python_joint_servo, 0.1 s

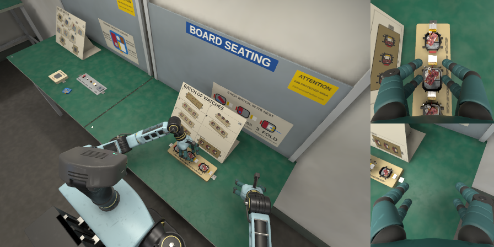R joints 73 92 -70 122 -92 58 -83, 483 -327 984, 51 25 -82, 43 -91 -1, 87, tips 19 -52 131, 19 52 131, -19 52 131, -19 -52 131. L joints 41 16 -39 94 -119 91 -132, 490 -4 884, 2 -53 -85, -100 -1 -2, 36, tips 19 26 131, 19 -26 131, -19 -27 131, -19 27 131. Torso joints 661. Base. Camera 63 -309 1891, 46 38 -81, 64 -77 0
right.servo_j([1.280, 1.599, -1.224, 2.135, -1.598, 1.007, -1.454])
right.gripper.move(0.087)
right.move_thumb(0.019, -0.052, 0.131)
right.move_index(0.019, 0.052, 0.131)
right.move_middle(-0.019, 0.052, 0.131)
right.move_ring(-0.019, -0.052, 0.131)
left.servo_j([0.716, 0.278, -0.672, 1.637, -2.079, 1.594, -2.300])
left.gripper.move(0.036)
left.move_thumb(0.019, 0.026, 0.131)
left.move_index(0.019, -0.026, 0.131)
left.move_middle(-0.019, -0.027, 0.131)
left.move_ring(-0.019, 0.027, 0.131)
torso.move(0.661)
base.move(0.000, 0.000, 0.000)

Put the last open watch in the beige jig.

right.servo_j([1.280, 1.599, -1.224, 2.135, -1.596, 1.006, -1.455])
right.move_ring(-0.019, -0.051, 0.131)
left.servo_j([0.711, 0.263, -0.687, 1.600, -2.080, 1.579, -2.309])
left.move_middle(-0.019, -0.019, 0.130)
left.move_ring(-0.019, 0.020, 0.130)
